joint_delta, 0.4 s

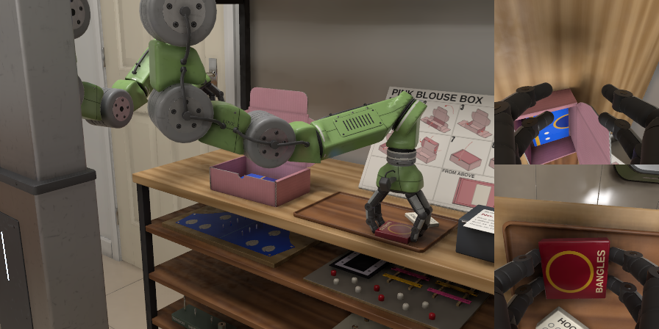R joints 29 -1 57 46 44 -126 -81, 486 -423 799, 0 0 -100, -11 99 0, 69, tips 18 -44 147, 18 41 147, -18 41 147, -18 -44 147. L joints 11 -10 67 70 69 -139 -131, 558 220 957, 33 -20 -92, 94 1 34, 54, tips 19 35 146, 18 -35 147, -18 -35 147, -18 35 147. Torso joints 676. Base. Camera -553 -923 1266, 72 64 -28, 67 -75 -1

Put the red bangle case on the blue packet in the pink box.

R484471579493546428563485t500509499i500481497m500481497r500523497 L501499500500501500500501t500500500i500500500m500500500r500500500 B500500500
